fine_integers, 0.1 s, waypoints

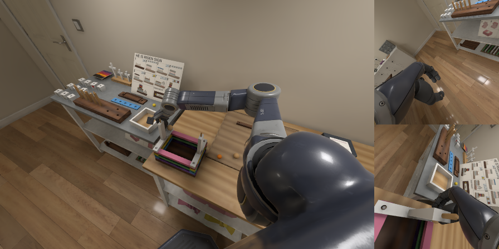R 566 -229 121, -10 -16 -98, 96 23 -13, 0, tips 19 49 119, 22 57 124, 6 51 121, -11 42 56, -22 42 51. L 386 411 250, 0 0 -100, -99 -17 0, 32, tips 15 -23 124, 23 -70 125, 7 -70 125, -10 -40 66, -22 -39 59. Base. Head -34 46. Camera 100 -44 651, 57 -39 -72, -56 -83 0
56580,-22884,12140,19167,24477,-2889,0,1938,4865,11883,2241,5713,12404,551,5149,12061,-1053,4249,5624,-2210,4171,5096,38577,41066,25047,-24039,20221,-24,3168,1510,-2346,12447,2334,-6984,12504,651,-7044,12506,-985,-4015,6583,-2170,-3909,5925,0,0,0,-6001,8044

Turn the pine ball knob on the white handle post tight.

56452,-22823,11985,19176,24499,-2923,2835,1502,2369,12429,2334,7035,12495,654,7053,12467,-1046,4107,6246,-2105,4017,5596,38598,41077,25035,-24027,20212,-51,3221,1515,-2221,12426,2333,-6989,12501,645,-7073,12516,-989,-4100,6517,-2101,-3890,5842,-4,-1,1,-5895,8012
